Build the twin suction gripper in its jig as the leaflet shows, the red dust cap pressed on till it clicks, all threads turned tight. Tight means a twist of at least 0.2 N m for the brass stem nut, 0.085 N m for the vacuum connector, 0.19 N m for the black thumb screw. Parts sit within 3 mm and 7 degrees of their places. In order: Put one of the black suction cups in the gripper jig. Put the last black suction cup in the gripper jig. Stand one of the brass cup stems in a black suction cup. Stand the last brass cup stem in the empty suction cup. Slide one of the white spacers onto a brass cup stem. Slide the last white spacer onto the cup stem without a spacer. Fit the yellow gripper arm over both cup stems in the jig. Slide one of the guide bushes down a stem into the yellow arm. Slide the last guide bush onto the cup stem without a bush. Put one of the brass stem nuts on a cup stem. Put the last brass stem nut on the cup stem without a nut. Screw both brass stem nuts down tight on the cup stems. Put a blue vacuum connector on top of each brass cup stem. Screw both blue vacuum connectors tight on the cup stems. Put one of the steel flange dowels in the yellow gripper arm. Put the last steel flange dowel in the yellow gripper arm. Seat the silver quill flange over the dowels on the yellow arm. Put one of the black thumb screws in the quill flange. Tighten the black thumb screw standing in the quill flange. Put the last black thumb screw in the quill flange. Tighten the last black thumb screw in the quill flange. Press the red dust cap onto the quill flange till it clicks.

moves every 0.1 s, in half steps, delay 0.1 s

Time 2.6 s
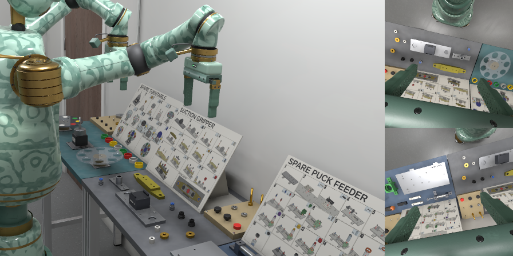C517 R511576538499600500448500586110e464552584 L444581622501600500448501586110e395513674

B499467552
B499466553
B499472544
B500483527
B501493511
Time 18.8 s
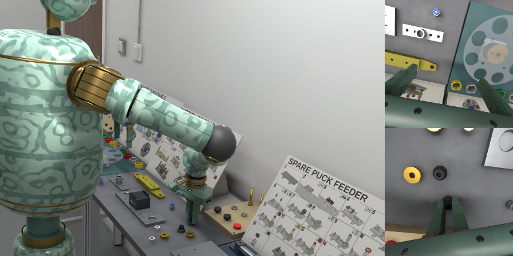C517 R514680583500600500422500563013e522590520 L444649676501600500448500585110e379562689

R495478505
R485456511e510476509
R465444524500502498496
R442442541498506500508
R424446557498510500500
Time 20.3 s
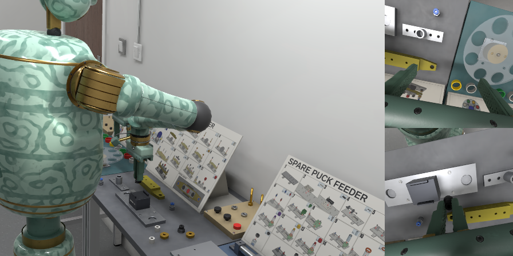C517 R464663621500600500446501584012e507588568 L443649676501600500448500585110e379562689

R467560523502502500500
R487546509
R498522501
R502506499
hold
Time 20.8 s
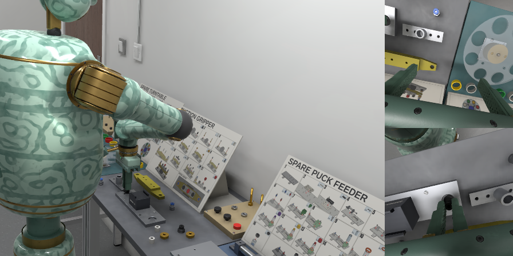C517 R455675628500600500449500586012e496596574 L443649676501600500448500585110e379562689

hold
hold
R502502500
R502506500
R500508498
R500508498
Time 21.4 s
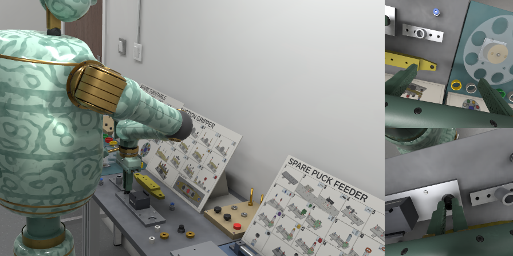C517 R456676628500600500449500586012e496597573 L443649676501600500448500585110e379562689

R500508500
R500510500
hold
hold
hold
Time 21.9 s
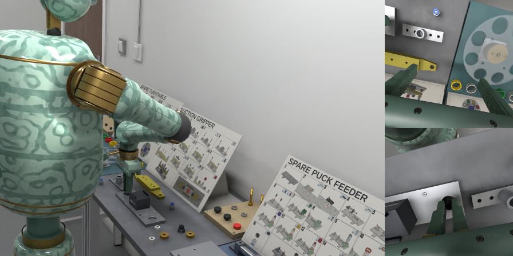C517 R456678627500600500449500586012e495598573 L443649676501600500448500585110e379562689

hold
R500500500500500500514
hold
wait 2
R499498498
R499490498
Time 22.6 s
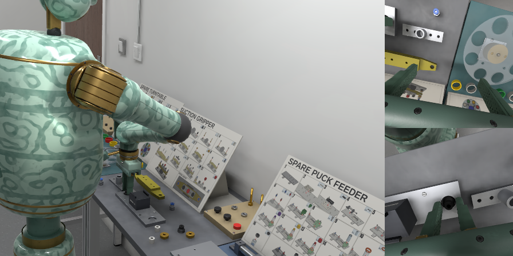C517 R456678627500600500449500586026e495598573 L443649676501600500448500585110e379562689

R500480498
R506462493
R514446485500498500509
R534440463500488500500 L500498498
R552444441500476500500
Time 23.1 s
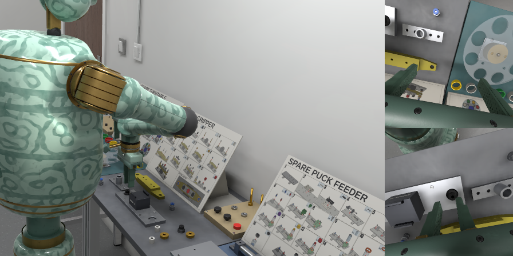C517 R459667624500600501445500584035e503591570 L443649676502600500448501585110e379562689

R566460426498462500500
R574478420498452500500
R575492418498444500500
R575500416498440500500
R577510416498438500500
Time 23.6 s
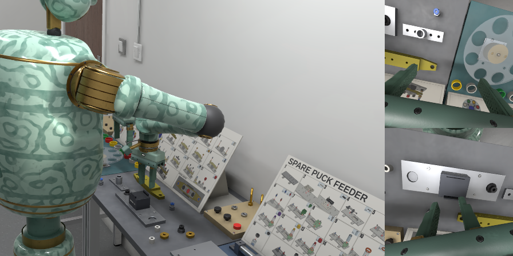C517 R478662603501600501414500552035e519585548 L444649676501600500448501585110e379562689

R577516414498438500500
R575522416498442500500
R572526419498450500500
R569534423498460500500
R564538428500472500500
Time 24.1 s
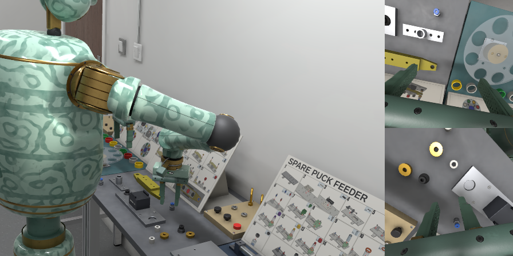C517 R497667583500600500400500508035e524585525 L444649676501600500448501585110e379562689

R549540444500486500500
R532538463
R515524483
R503508495500500498500
hold
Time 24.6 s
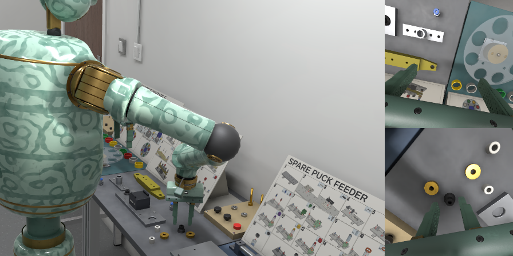C517 R506676572500600500400500498035e523586511 L444649676501600500448500585110e379562689

hold
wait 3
R500498502
hold
hold
hold
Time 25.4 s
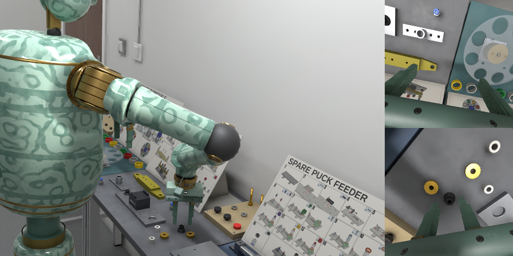C517 R506675572501600500400501498035e523586511 L444649676501600500448500585110e379562689

R498512501
R496524501
R496520501
R500510500500500500476
hold
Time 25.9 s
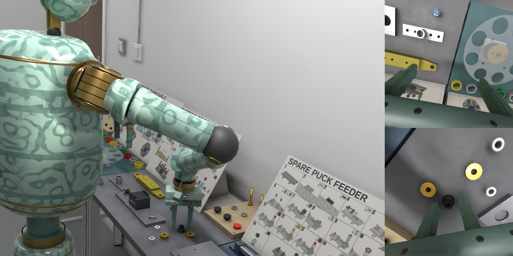C517 R506679572501600500400501498035e523588513 L444649676501600500448500585110e379562689

hold
R498500500500500500494
hold
hold
R500498500
R500494500
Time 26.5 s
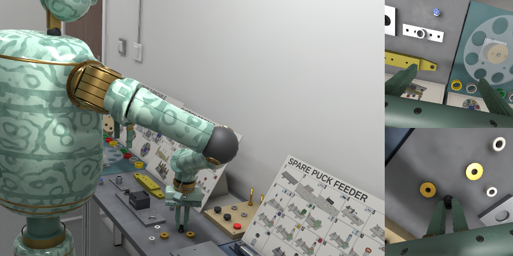C517 R506680572501600500400501498012e523589513 L444649676501600500448500585110e379562689

R498488501500504500500
R481480510500522500500
R463476517500544500500
R446478525500568500500
R436484531500582500500
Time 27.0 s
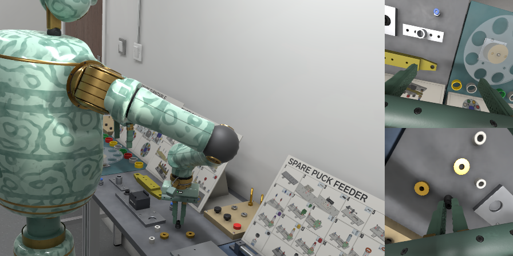C517 R500675575501600500402501521012e523589516 L444649676501600500448500585110e379562689

R431490534500588500500
R434494533500586502500e491520553
R441502528500572502500
R455508522500552500500
R474508512500528500500
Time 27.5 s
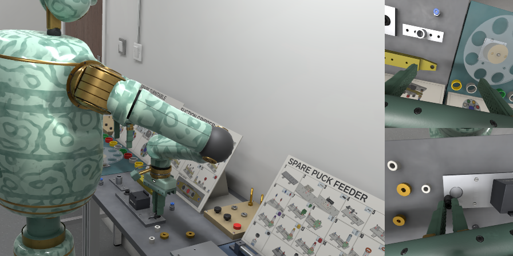C517 R484674584501600500441501581012e520595529 L444649676501600500448500585110e379562689

R491502504502510500500
R498500500
hold
hold
hold
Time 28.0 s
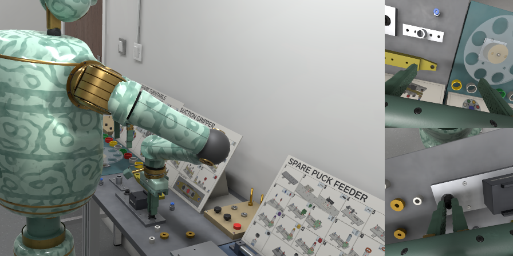C517 R482675585501600501448500586012e520596529 L444649676501600500448500585110e379562689

R502502499
R502506499
R502508499
R500508500
R500508500
R500510500498500500500
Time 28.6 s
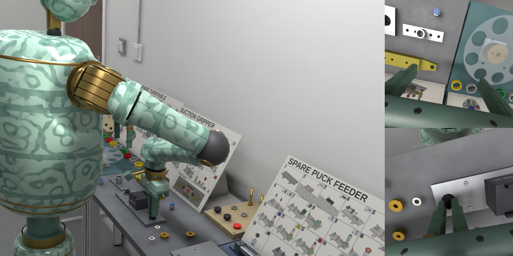C517 R482677585500600501448500586012e519596529 L444649676501600500448500585110e379562689

hold
R498502500500500500500
hold
hold
hold
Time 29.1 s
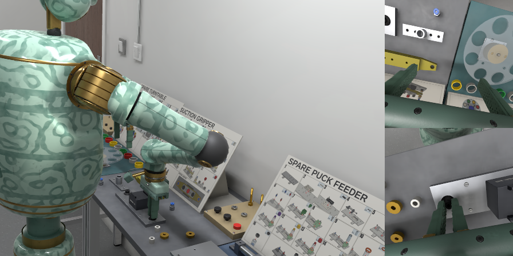C517 R482678585501600500448500586012e519597529 L444649676501600500448500585110e379562689

hold
R500498498
hold
R500500498
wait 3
R500498500500500500514
hold
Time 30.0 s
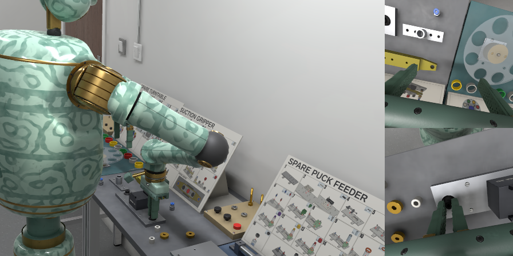C517 R482678585501600500448500586012e519597529 L444649676501600500448500585110e379562689

hold
R498500500
R498496500
R500488498
R512476501
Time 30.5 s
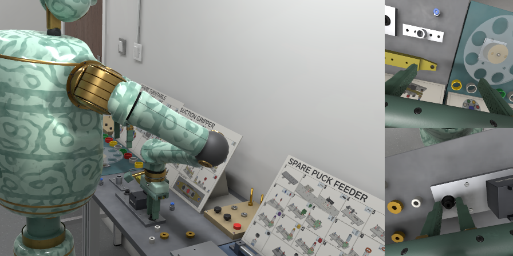C517 R482678585500600500448500586026e519597529 L444649676501600500448500585110e379562689

R533464506
R564458510500500498500
R593462515501500496500
R611468520503500495500
R618472522506500491500
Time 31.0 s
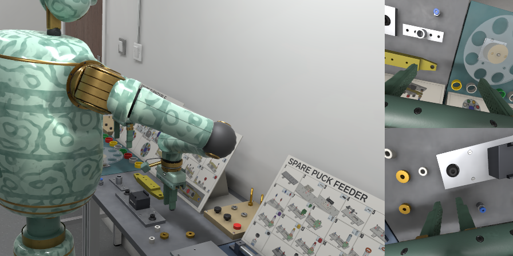C517 R501667588503600501448500586026e523588524 L444649676501600500448500585110e379562689

R620474522507500489500
R620478522507500487500
R620482522507500487500
R620484524507500487500
R622486525508500485500
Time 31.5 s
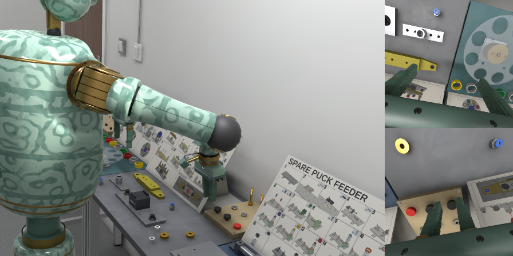C517 R531662593512599507448500586026e525584521 L444649676501600500448500585110e379562689

R621490527507502487500
R617494528507502489500
R614498529504500491500
R600504528e489506561
R580510527503500497500e486508564
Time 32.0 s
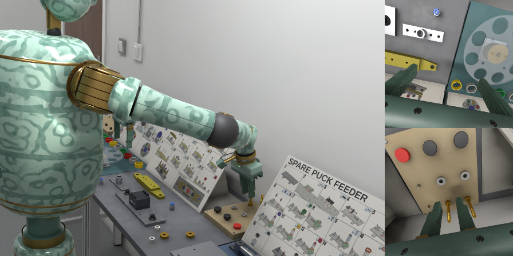C517 R562661600520597511449500586026e524584529 L444649676501600500448500585110e379562689

R551510519
R521506507
hold
hold
hold
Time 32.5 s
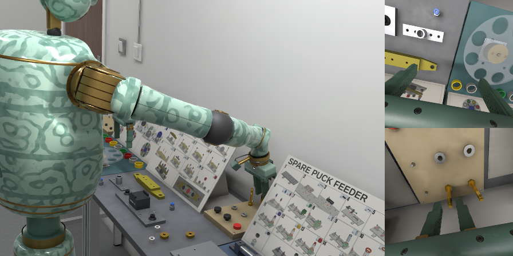C517 R572662602520597512449500586026e522586540 L444649676501600500448500585110e379562689

R498500501
R498502501
R501510502
R504520501
R503524503
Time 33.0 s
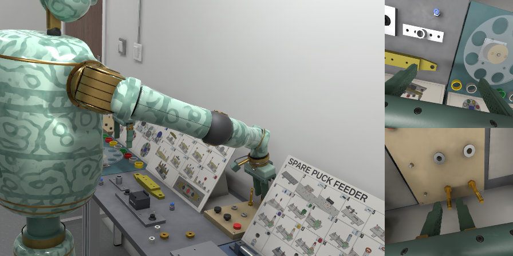C517 R572664603520597512449500586026e521586540 L444649676501600500448500585110e379562689

R505522503
R503516503
R502508500
R500502500
R500500500500500500474
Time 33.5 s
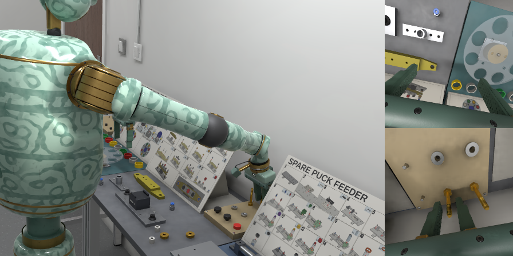C517 R573669604520597512449500586026e519589545 L444649676501600500448500585110e379562689

hold
hold
hold
hold
R499492498
R499486498
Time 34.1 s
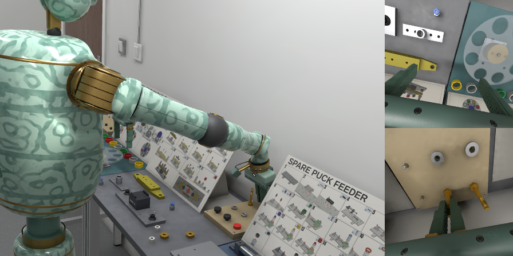C517 R573669604520597512449500586007e519590545 L444649676501600500448500585110e379562689

R500482500
R496482499
R476476490
R450470479
R423466476500498500500
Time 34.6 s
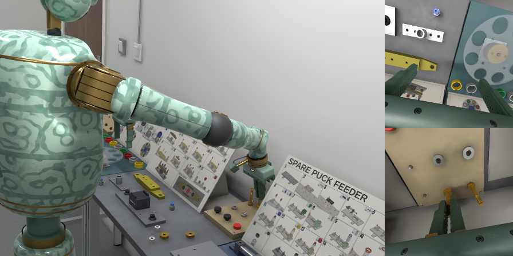C517 R569663602521597512449500586007e521587540 L444649676501600500448501585110e379562689

R402464479e518470437
R389468490500498502500
R386474500500496502500
R385480508498494501500
R385486512498494501500
